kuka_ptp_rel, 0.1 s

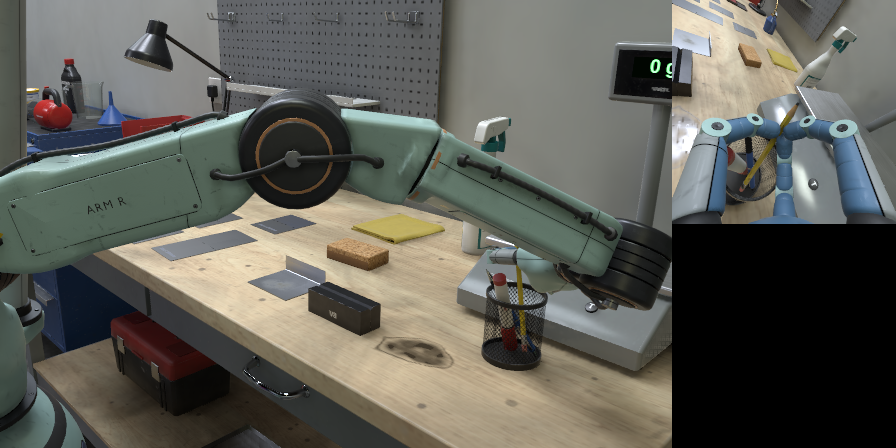R joints -1 58 50 70 91 -28, 615 250 149, -18 94 -30, 98 19 1, 4, tips 0 -14 132, 7 4 132, -7 5 132. Torso joints 278. Camera 390 -602 456, -3 95 -30, 100 4 0

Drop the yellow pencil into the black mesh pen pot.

PTP_REL {A1 0.00, A2 -0.05, A3 -0.03, A4 0.00, A5 0.03, A6 0.08}
GRIP(15.2)
SET_thumb({thumb_x 0.0, thumb_y -8.3, thumb_z 2.7})
SET_index({index_x 9.5, index_y 5.1, index_z 3.5})
SET_middle({middle_x -9.4, middle_y 5.2, middle_z 3.5})
